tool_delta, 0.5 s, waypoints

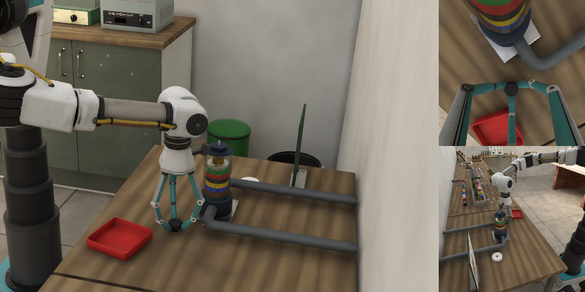R -65 716 1123, 0 100 0, 21 0 -98, 28, tips 0 -21 199, 17 10 199, -17 10 199. Base. Camera 739, 2 41 91, 100 -5 0

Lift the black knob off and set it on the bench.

R500500500500500500506t500498500i503502500m497502500 B500500500
